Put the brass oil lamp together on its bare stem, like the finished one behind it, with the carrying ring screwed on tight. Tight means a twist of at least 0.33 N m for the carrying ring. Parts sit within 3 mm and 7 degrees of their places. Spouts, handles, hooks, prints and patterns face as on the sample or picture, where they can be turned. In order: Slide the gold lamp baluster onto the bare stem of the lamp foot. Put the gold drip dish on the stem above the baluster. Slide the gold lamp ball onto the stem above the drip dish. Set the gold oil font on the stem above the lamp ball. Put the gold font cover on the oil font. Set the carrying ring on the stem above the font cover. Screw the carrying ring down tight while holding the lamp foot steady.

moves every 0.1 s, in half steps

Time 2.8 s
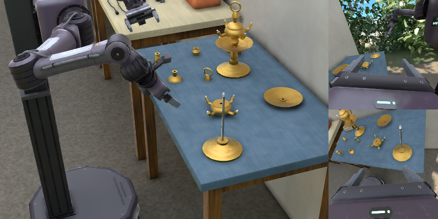C532 R494709606543573553551528419110e391670582 L472708744523507403405521479110e378696828

R498498500 L498500500500500500460
L498508508502496500460
L502520518506488498460
L504532528510478498500
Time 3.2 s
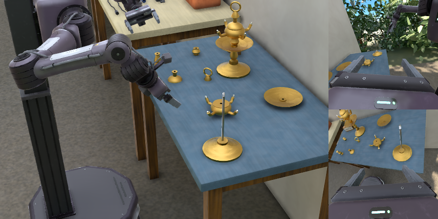C532 R495709606543573553551528419110e391670582 L473711747529510405406523474110e376694829

R496498502 L506542536514472498500
L505550542516470500460
L507550542516468504463
L507548542514468506500
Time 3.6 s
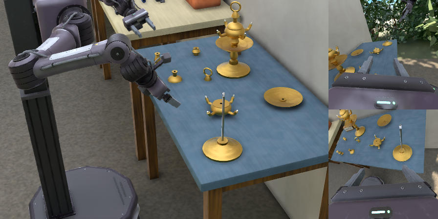C532 R494709606543573553551528419110e391670582 L475722756550522416414525455053e368682830

L506548540514470508500
L506548540514470512500
L506546540512470514500
L503546542510470514500
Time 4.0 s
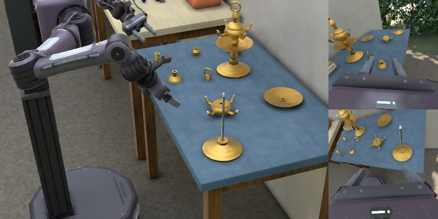C532 R494709606543573553551528419110e391670582 L476733765565534432424523439052e367671831

L501546542508470516500
L502546540506470518500
L504544538504470518500
L504542536500470518500
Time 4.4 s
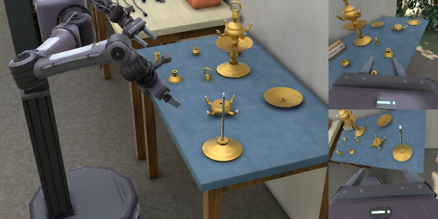C532 R494709606543573553551528419110e391670582 L478743773573546449437516424052e368668831

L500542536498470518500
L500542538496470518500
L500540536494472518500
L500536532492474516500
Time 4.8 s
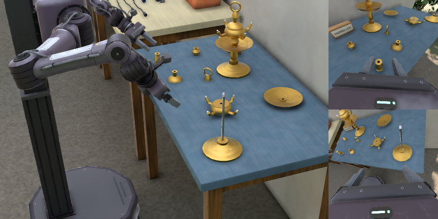C532 R494709606543573553551528419110e391670582 L478751780576554462452506413052e367672831

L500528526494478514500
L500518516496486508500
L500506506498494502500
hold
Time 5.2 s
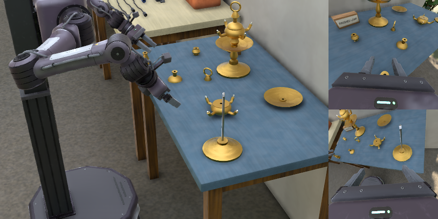C532 R494709606543573553551528419110e391670582 L478755784576557469462500407052e366675831

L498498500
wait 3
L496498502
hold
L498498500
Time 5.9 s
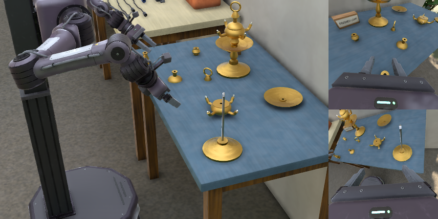C532 R494709606543573553551528419110e391670582 L478755784576557469462500408052e367674831

hold
hold
L482498502500496500500
L466498506500490500500
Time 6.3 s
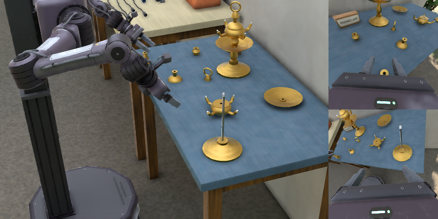C532 R495709606543573553551528419110e391670582 L476755785576557471464500407052e367672831

L450500505500484500500
L440500507500480500500
L448500507500482500500
L464500508500486500500
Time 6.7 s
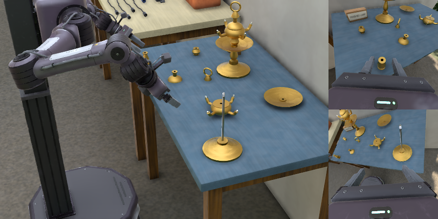C532 R494709606543573553551528419110e391670582 L465755786579558481477500403052e370659831

L480500504
L492500502
hold
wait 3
L498500498
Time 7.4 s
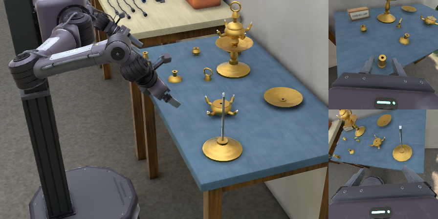C532 R494709606543573553551528419110e391670582 L463755787580558482478500402052e371658831

hold
hold
L496500500
hold
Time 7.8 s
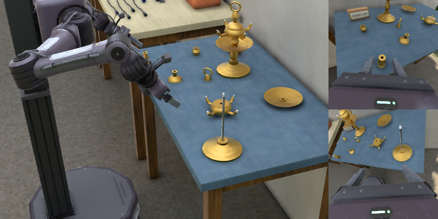C532 R495709606543573553551528419110e391670582 L463755786580558482478500402052e370658831

hold
L506512502
L512526502
L518540500
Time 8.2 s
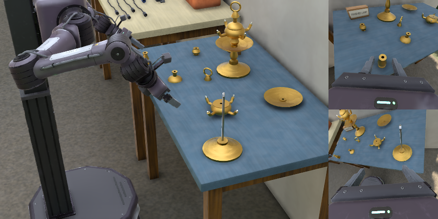C532 R494709606543573553551528419110e391670582 L465758786580558482478500402052e369663832

L522548498
L522550496
L518544496500500500468
L514532496
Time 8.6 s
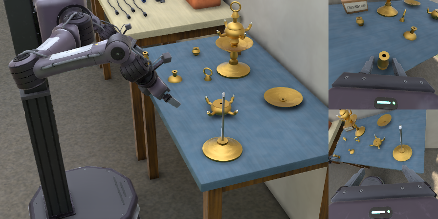C532 R494709606543573553551528419110e391670582 L470769786580558482478500402052e364682829

L508520496
L502510498
hold
hold
hold
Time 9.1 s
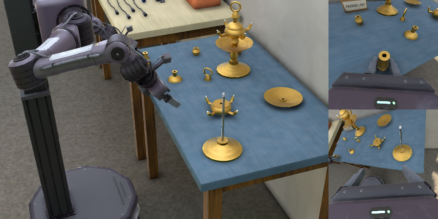C532 R494709606543573553551528419110e391670582 L471771785580557482478500402032e363687828

L498488500
L500470498
L512446486500502498500
L520432470500506498500
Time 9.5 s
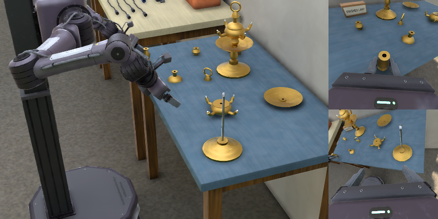C532 R495709606543573553551528419110e391670582 L473766784580557482478500403032e364682829

L531426454500510500500
L539426444500512500500
L543428439498514500500
L543430439498514500500
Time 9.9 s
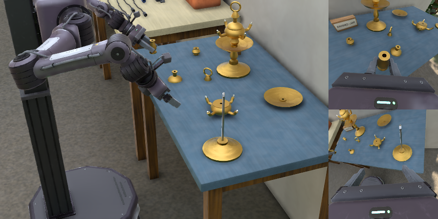C532 R494709606543573553551528419110e391670582 L482748770577558473468499405032e366685830

L543430441500514500500
L543430441500514498500
L543430439500514498500
L543430439500514500500
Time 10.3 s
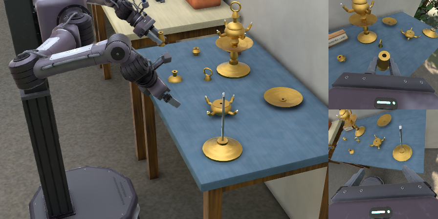C532 R494709606543573553551528419110e391670582 L492733757575557466458500409032e377701826

L543430439500514500500
L541430440500512500500
L541430440500512500500
L541430440500514500500
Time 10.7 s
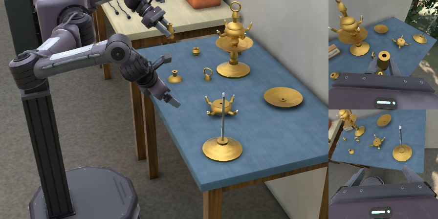C532 R495709606543573553551528419110e391670582 L501720745571557460451500413032e401709821

L537434444500512500500
L531442452500510500500
L522458466500508500500
L512472480
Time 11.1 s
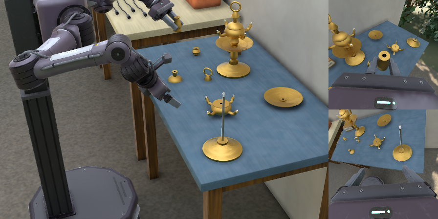C532 R495710606543573553551528419110e391670582 L509707734567558454444500417032e420706814

L504486490498502498500
L498494498
hold
L498498502500500500500
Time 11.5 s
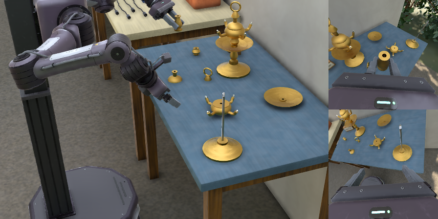C532 R494709606543573553551528419110e390670582 L509706733568557453443500418032e422706814

hold
hold
B502495497
B505485491
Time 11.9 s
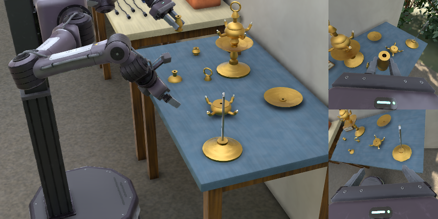C532 R494709605544573552551528418110e391670581 L510706732567557453443500418032e423705813

B508475484
B511466478
B514457472
B516451468
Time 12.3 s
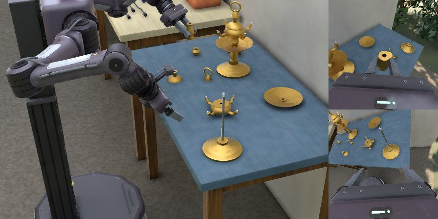C532 R497709583547573549545528415110e392670569 L522706708563557448437500423032e439705798

B517446466
B517444464
B517443463
B517444464
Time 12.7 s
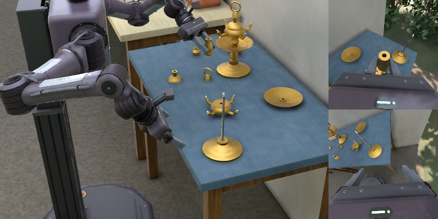C532 R498710553552573544536528411110e391670548 L535706675558557442430500429032e464705770

B516447466
B515452469
B513459473
B510467478
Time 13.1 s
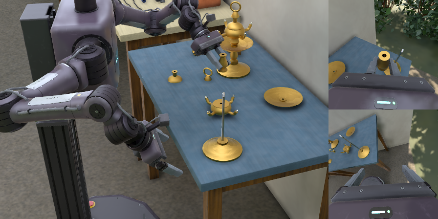C532 R496710521556573539527528408110e389670529 L546706639552558437423500437032e482705744

B508476484
B505486491
hold
hold
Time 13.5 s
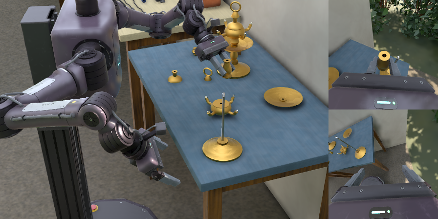C532 R494710515557573537524528407110e388670523 L547706631550557435421500439032e488705735

hold
hold
hold
hold
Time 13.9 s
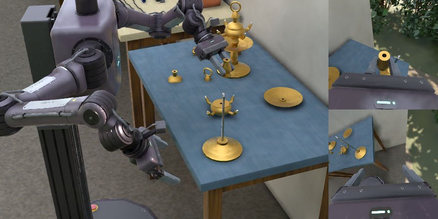C532 R494709515557573537524528407110e388670523 L547706631550557435421500439032e488705735

hold
hold
L492498490
R498498502 L488500468
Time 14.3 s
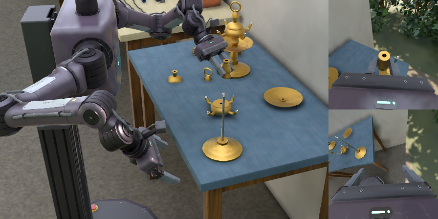C532 R494709515557573537524528407110e388670523 L546706629550557435421500439032e489706734

L487502446
L483504432
L481504436
L483504448
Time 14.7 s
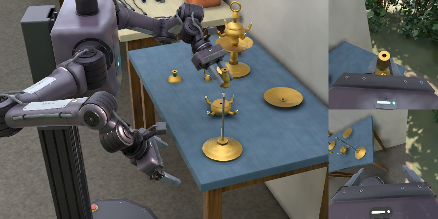C532 R495710515557573537524528407110e388670523 L543708615550557435421500439032e495706724

L488512470
L492520488
L496522498
L498526502
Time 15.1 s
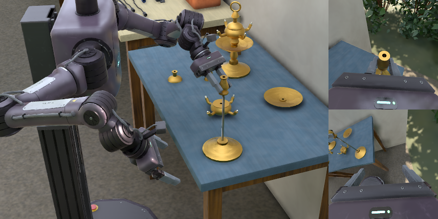C532 R495709515557573537524528407110e388670523 L542712612550557435421500439032e495709721

L498540504
L498556504
L498570504
L498580504
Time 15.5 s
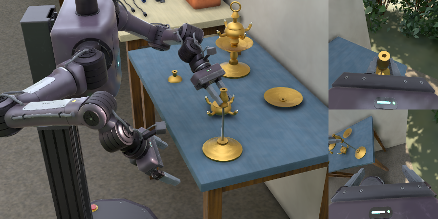C532 R494710515557573537524528407110e388670523 L542726612550557435421500439032e489714724

L498584504
L496584504
L496582502e464528508
L498582502
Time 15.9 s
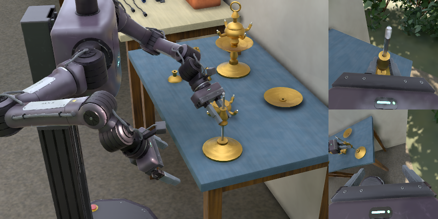C532 R495709515557573537524528407110e388670523 L542743612550557435421500439032e480720728

L498576502
L498566502
L496548502
L496532502500500500517
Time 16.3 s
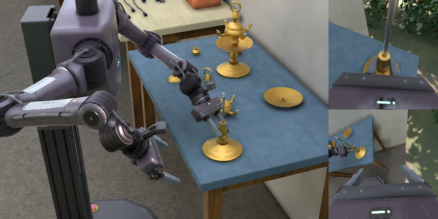C532 R495709515557573537524528407110e388670523 L542758612550557435421500439032e476723728

L498522502
L498514502
hold
hold
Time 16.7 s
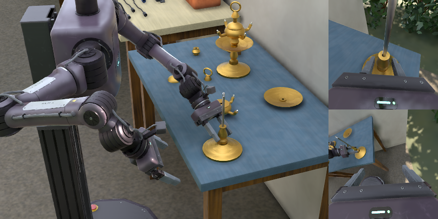C532 R495710515557573537524528407110e388670523 L542761612550557435421500439049e475724728

hold
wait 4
L490488514
L482478528
L479472544500498500500
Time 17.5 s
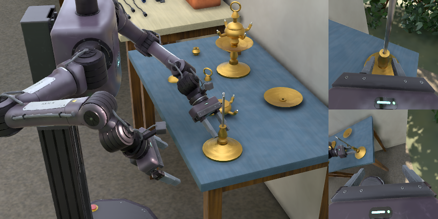C532 R495710515557573537525528407110e388670523 L540758616550557435421500439049e474723731

L485472556500494500488
L509484566500490500500
L535498574500486500500
L557508579500482500500
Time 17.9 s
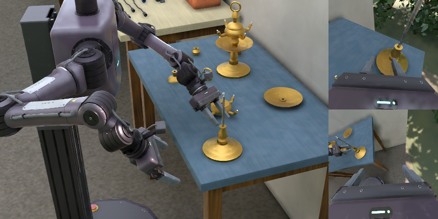C532 R494709515557573537525528407110e388670523 L544756631556557440427500432043e470718740

L571510583500476500500
L577510583502472500500
L579508583502470500500
L579508579500468502500
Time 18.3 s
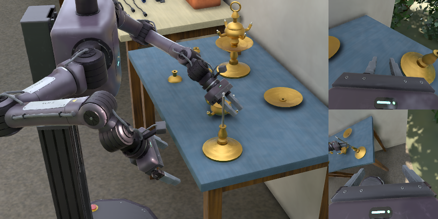C532 R495709515557573537524528407110e388670523 L559758646565558452440500420037e469715743

L581508579500466502500
L581508579500466500500
L581506579500468498500
L579506579500470500500
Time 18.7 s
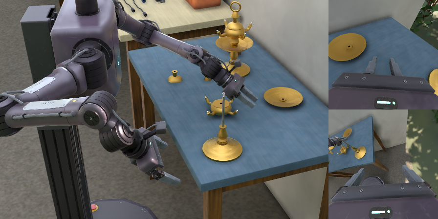C532 R495709515557573537524528407110e388670523 L580760666576558471465500406037e472715741

L579506579500470500500
L579506579500472498500
L575506579500474498500
L569504575500476498500e524504472
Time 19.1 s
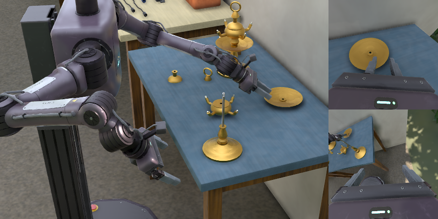C532 R495710515557573537524528407110e388670523 L596761681580558486483500401037e477715737

L559506563500480498500
L543504549500486500500
L530500534500490500500
L514498518500494498500
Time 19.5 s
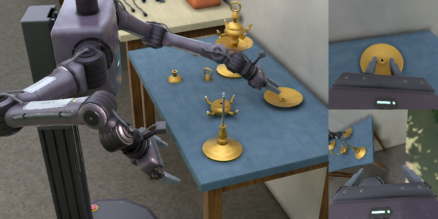C532 R495710515557573537524528407110e388670523 L607763692582558496495500400037e482715732

hold
hold
hold
L508514500
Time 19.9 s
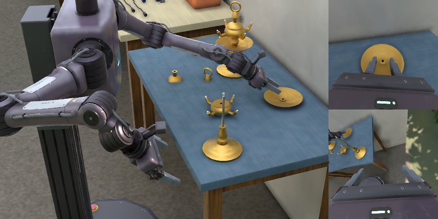C532 R494709515557573537524528407110e388670523 L607763692582557496496500400037e482715732

L516530500
L522538500
L524540500
L518532500500500500500
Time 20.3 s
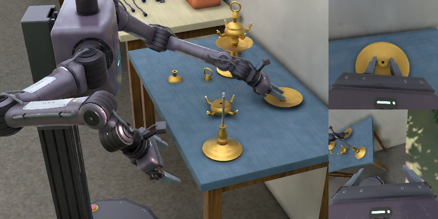C532 R495710515557573537524528407110e388670523 L613772692582557496496500400037e486716726

L508522500
L502508502
hold
hold
